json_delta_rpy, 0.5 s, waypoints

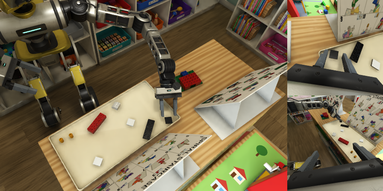R 362 -43 238, 31 76 -57, 95 -25 19, 110. L 612 415 46, 69 -24 -69, -33 -94 0, 46. Camera 973 78 902, -48 27 -83, 44 90 4

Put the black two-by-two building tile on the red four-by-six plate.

{"right": {"position": {"x": 0.3, "y": 0.1, "z": -0.2}}, "left": {"position": {"x": 5.9, "y": -0.9, "z": -21.8}, "rotation": {"roll": 0.4, "pitch": 0.1, "yaw": -0.1}}}
